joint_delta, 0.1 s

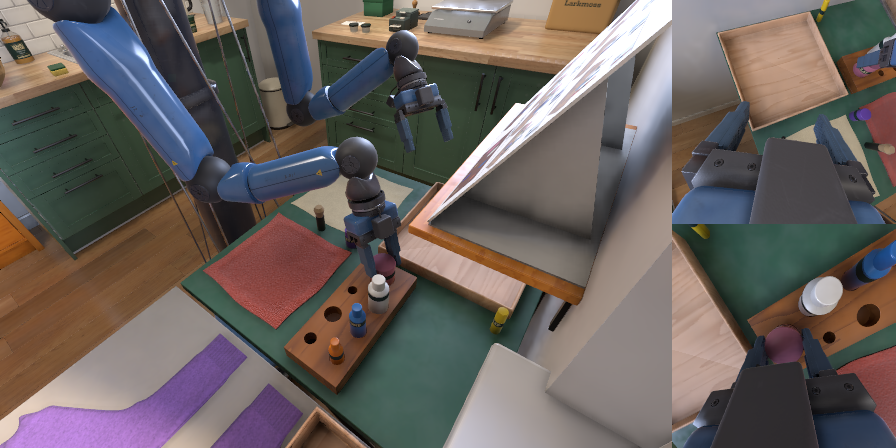R joints -26 13 96 -16 -93 43, 546 -59 72, 35 -13 -93, -34 -94 0, 49. L joints 20 -3 131 30 -98 -38, 480 245 184, 56 -32 -76, -50 -87 0, 94. Torso joints 690. Base. Camera 781 -453 608, -49 55 -68, 79 61 -7

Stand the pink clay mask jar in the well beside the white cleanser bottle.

R500497495500508503492 B500500500
